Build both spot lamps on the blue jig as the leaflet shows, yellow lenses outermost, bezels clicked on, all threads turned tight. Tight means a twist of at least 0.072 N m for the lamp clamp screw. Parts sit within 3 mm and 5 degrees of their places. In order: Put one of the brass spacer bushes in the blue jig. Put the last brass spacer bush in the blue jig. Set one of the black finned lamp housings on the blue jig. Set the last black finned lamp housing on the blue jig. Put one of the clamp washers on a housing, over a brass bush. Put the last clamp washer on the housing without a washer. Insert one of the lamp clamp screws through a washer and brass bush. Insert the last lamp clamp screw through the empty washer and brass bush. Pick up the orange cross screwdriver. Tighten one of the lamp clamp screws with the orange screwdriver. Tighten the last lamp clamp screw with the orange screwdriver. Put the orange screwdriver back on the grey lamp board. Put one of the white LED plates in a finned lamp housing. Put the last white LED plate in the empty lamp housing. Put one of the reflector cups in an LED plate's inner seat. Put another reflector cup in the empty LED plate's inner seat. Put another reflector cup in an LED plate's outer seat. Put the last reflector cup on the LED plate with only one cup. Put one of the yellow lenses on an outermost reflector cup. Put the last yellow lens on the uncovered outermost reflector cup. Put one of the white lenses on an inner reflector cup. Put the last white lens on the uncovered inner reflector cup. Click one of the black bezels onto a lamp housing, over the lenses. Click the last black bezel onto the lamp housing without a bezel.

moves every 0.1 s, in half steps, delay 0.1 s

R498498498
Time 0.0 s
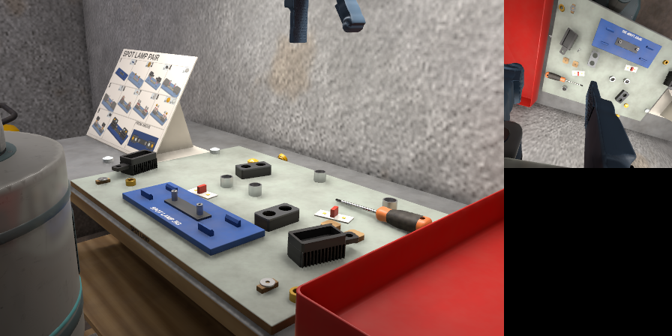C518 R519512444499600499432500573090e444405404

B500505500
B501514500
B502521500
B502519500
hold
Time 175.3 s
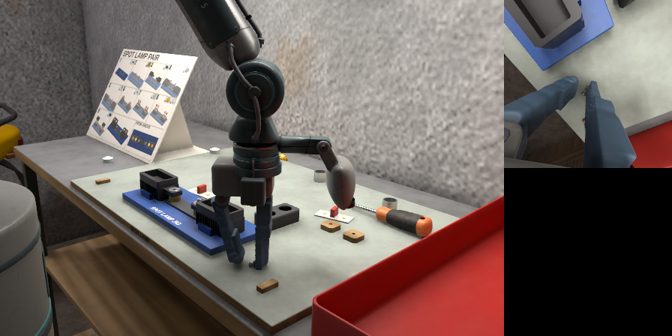C518 R501589406500600500598500481018e444448411

R492496502500518500500
R496498501500510500500
hold
hold
hold
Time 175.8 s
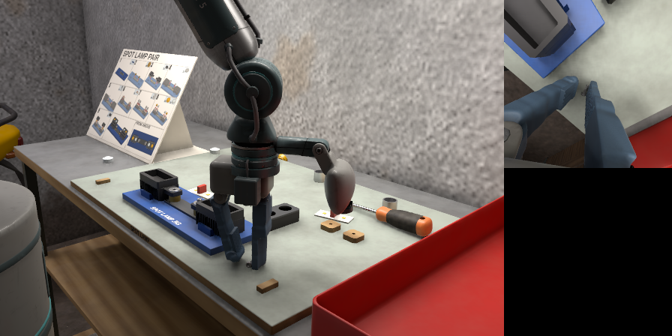C518 R500589406499600500596500473018e443448411

R500496498500506498500
R500496498500512498500
R496498499500514500500
R492498502500516500500
R492498502500524500500
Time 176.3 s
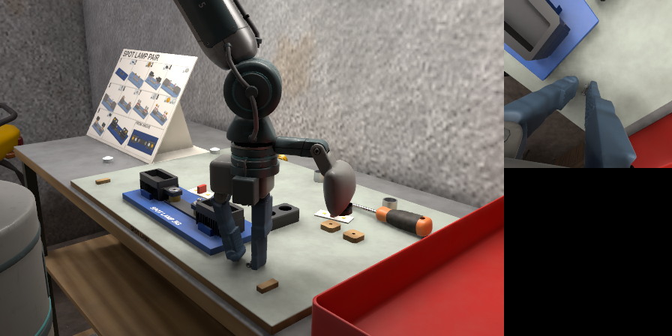C518 R500589406500600500593500464018e443448411

R493496504500532500500
R493496504500530500500
R493498504500524500500
R494498501500514500500
R498498500500506500500
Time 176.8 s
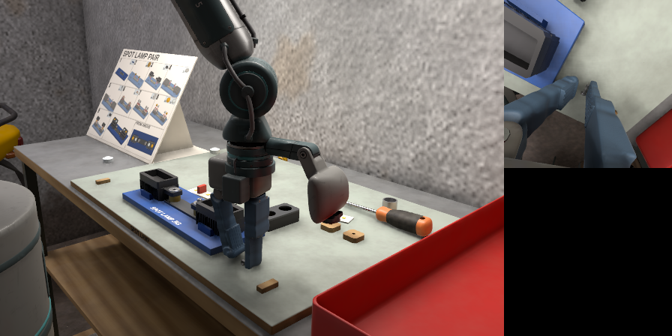C518 R499589407500600499582500442018e443447411

hold
hold
hold
R498496498
hold
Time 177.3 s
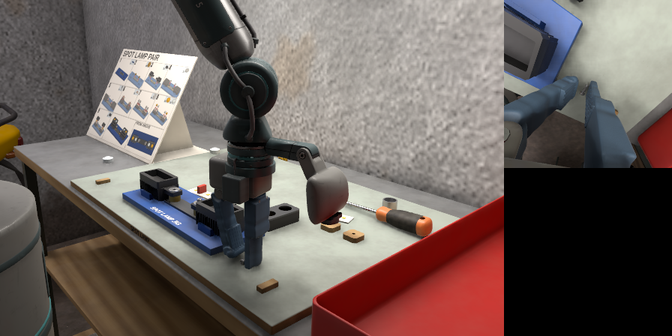C518 R499589407500600499581500441018e443447411

hold
R498488500
R498476500
R498458500
R496442501505500503500
R492432502520498518500
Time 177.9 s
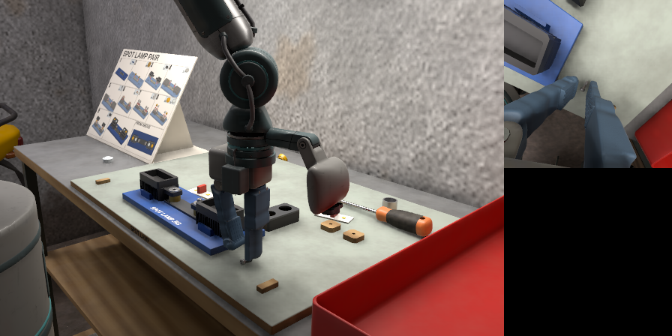C518 R499584407500600499581500441018e440445411

R488432503538496530495
R489444505554496531500
R490458508565498524500
R492470510572502508500
R494478510572508494500
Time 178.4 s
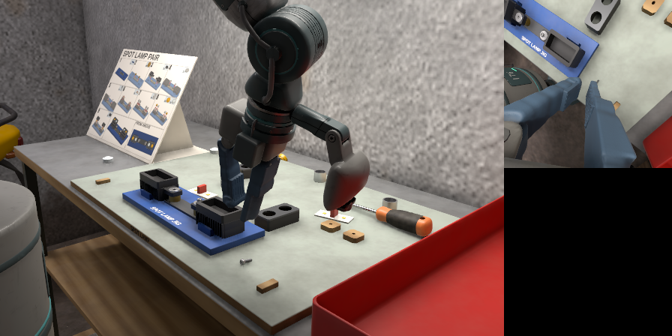C518 R497569408478591536578538451013e441447401

R497484507569514478500
R501488506562522466500
R503492503552530458500
R504498501540534452500
R506502499527538449500
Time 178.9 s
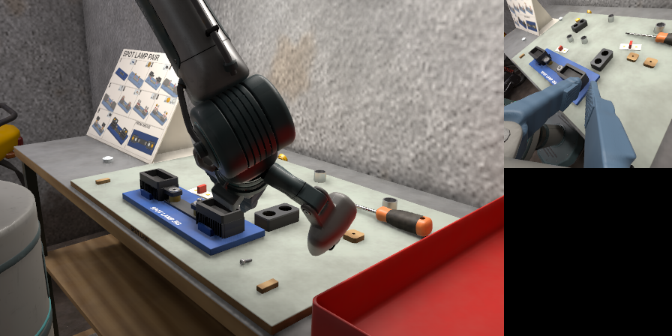C518 R498565410510553584584541464013e441454381

R505506497517540447500
R503510495507542449500
R505516493500542455500
R505526493491540461500
R502536491486538466500
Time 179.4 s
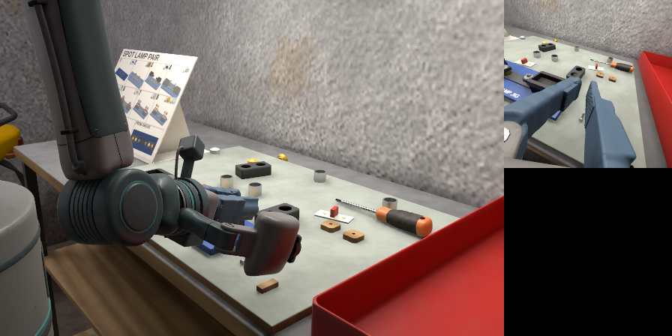C518 R499568409556530577578511439013e441457374

R501542494489526478500
R499544496493512489500
R498532498
R498516500
R498504500
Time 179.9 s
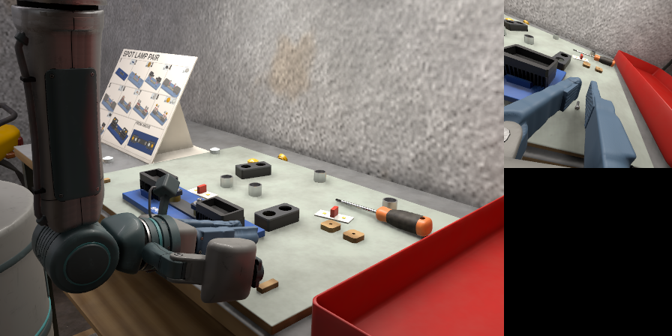C518 R500579408575524561565492424013e449469369

hold
hold
hold
hold
R496508501
R497518503502498500500
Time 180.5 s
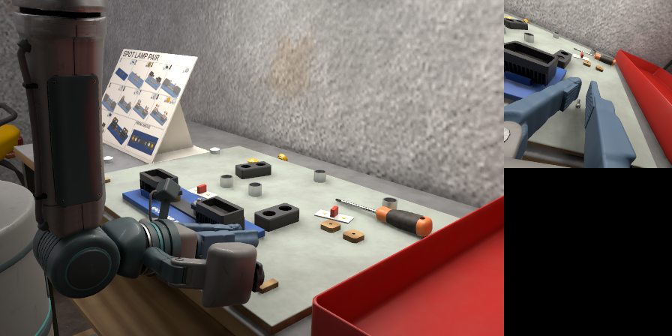C518 R500580408575524562565492424013e449469369

R498518502
R498514500
R498510500
R498506500
R498502500
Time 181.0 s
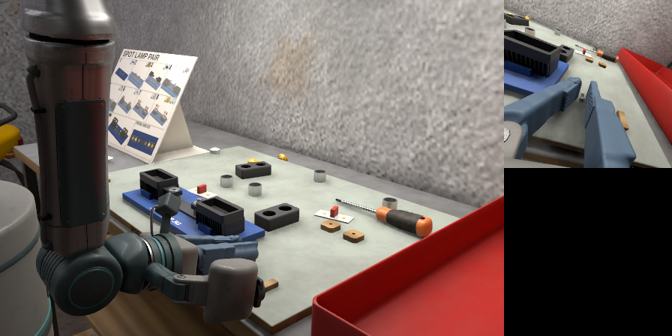C518 R500585408575523562565493425013e452475368

R498500498
hold
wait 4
R498500500498498500500
R498502502496498501497
hold
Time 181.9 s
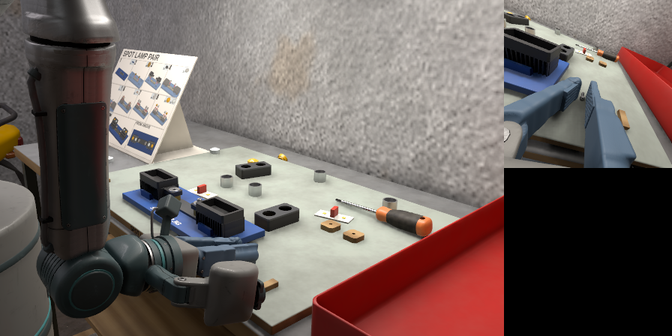C518 R500585408574524563566493425013e452475367

R498502500
hold
R498500498500500498500
R498500500500500498497
hold
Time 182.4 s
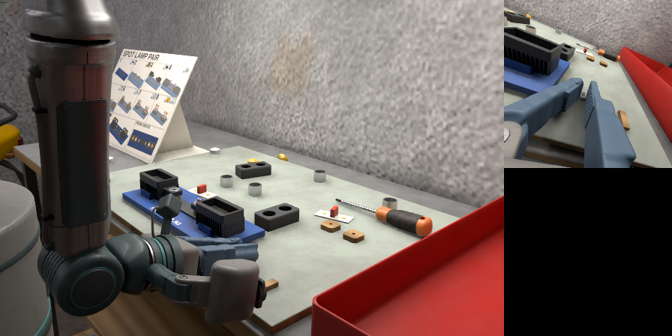C518 R500585409574524563566492425010e452475368

R498500500
hold
hold
R498498500
R498494500
R498492500
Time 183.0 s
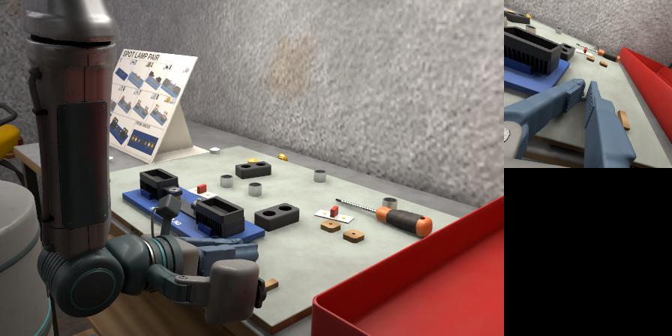C518 R500585409574524563566492425007e452474368

R496490501
R496488501
R498484500
R498482500
R498484500
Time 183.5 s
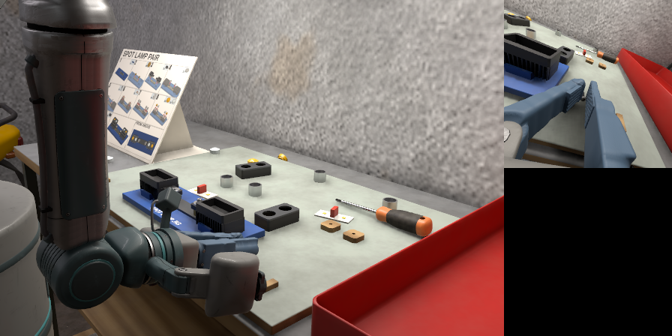C518 R500582409574524563566492425007e451472368

hold
hold
hold
R496486499
R496474501
R498454500
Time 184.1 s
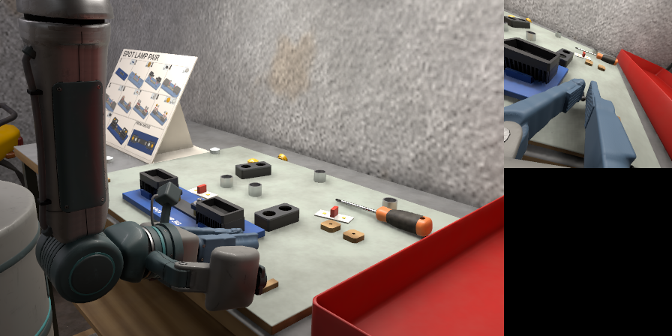C518 R500580409574524563566492425007e450470369

R501440504502496502500
R507436515508482510500
R516442525515468521500
R519456531515458531500
R517472529511454539500
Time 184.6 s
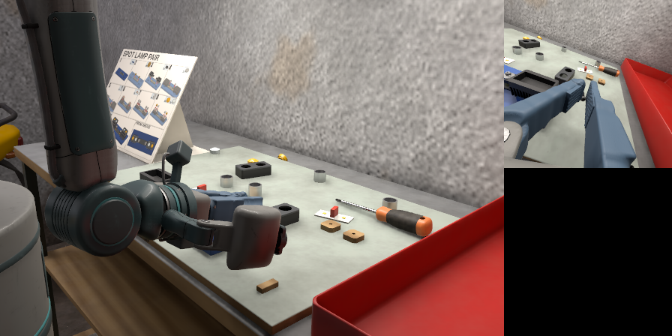C518 R502566412563526573575502434007e442457376

R514484528504452544500
R514490526494452548500
R514494526482454549500
R516496525472458549500
R516500525459464546500
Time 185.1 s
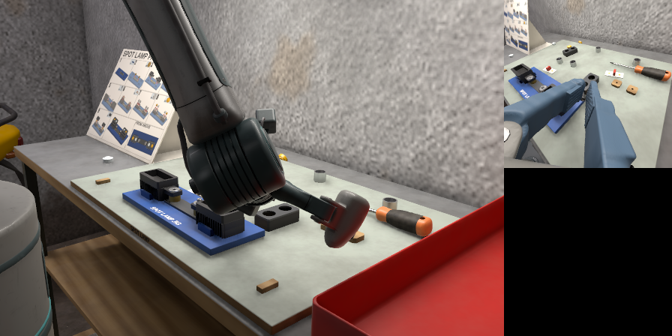C518 R507562419511543590588539471007e448458385

R517504523448468540500
R521506520439474530500
R524510517433482521500
R526512517428490508500
R529516518427496496500
